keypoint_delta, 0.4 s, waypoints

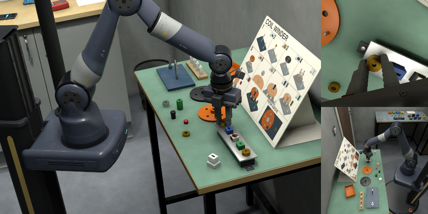R 110 918 1444, 0 100 0, 85 0 -53, 23. Base. Camera 968, -5 50 86, 99 10 0

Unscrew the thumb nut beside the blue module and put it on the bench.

R499500501519500470484499528 B500500500
